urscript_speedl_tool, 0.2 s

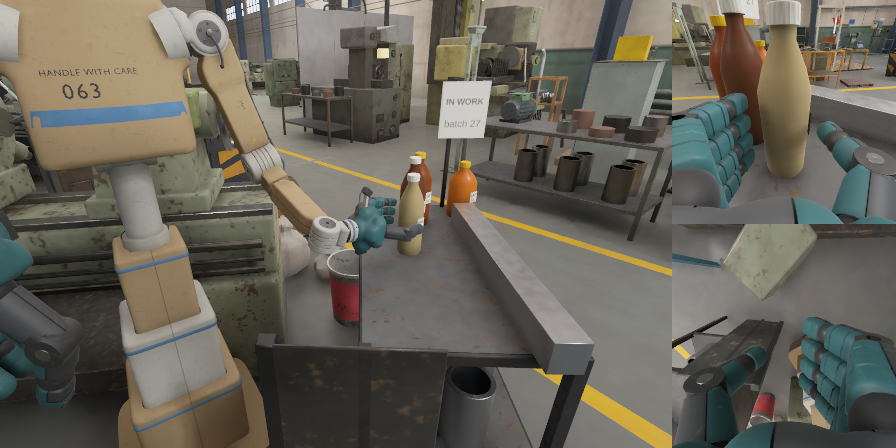R -315 280 250, 12 99 2, -99 11 2, 46, tips 0 -38 180, 43 34 184, 14 34 184, -14 34 184, -43 34 184. L 178 434 952, 81 14 56, 57 0 -82, 89, tips 0 59 180, 43 -56 183, 14 -56 183, -14 -56 183, -43 -56 183. Camera 539, -1 42 91, 100 2 0

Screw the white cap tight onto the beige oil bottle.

speedl(in_tool([0.000, 0.000, 0.000, 0.00, 0.00, 0.00]), a=5) # right
rq_move(179) # right
set_thumb([0.000, 0.000, 0.000]) # right
set_index([0.000, 0.000, 0.000]) # right
set_middle([0.000, 0.000, 0.000]) # right
set_ring([0.000, 0.000, 0.000]) # right
set_little([0.000, 0.000, 0.000]) # right
speedl(in_tool([0.020, -0.002, -0.136, 0.00, 0.00, 0.00]), a=5) # left
rq_move(108) # left
set_thumb([0.000, 0.000, 0.000]) # left
set_index([0.000, 0.000, 0.000]) # left
set_middle([0.000, 0.000, 0.000]) # left
set_ring([0.000, 0.000, 0.000]) # left
set_little([0.000, 0.000, 0.000]) # left
